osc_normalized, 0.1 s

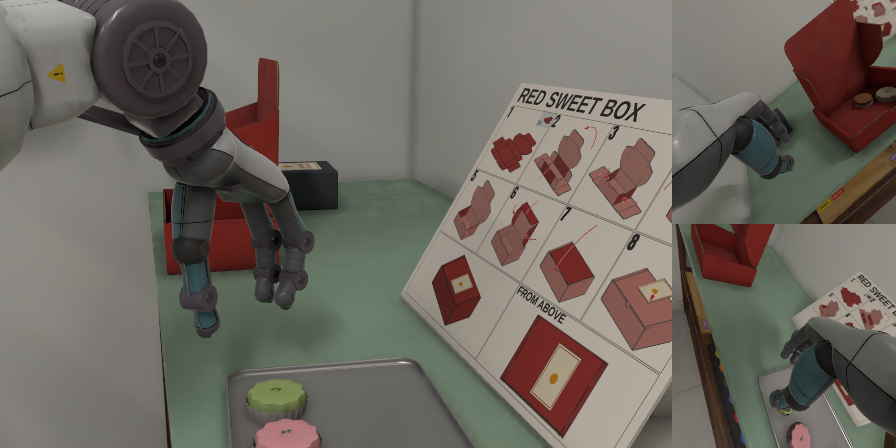R 687 -307 91, 3 -2 -100, 76 65 1, 64, tips 21 16 153, 30 100 155, 6 100 155. L 649 409 173, 16 -3 -99, -96 22 -17, 24, tips 21 -36 153, 30 -80 154, 5 -80 154. Base. Camera 616 -917 318, 25 94 -25, 97 -25 0

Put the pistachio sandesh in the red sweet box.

[0.040, -0.114, -0.010, 0.008, 0.006, 0.073, -0.08, 0.000, 0.000, 0.000, 0.000, 0.000, 0.000, 0.000, 0.000, 0.000, 0.000, 0.000, 0.000, 0.000, 0.000, 0.000, 0.60, 0.000, 0.000, 0.000, 0.000, 0.000, 0.000, 0.000, 0.000, 0.000, 0.000, 0.000, 0.000]
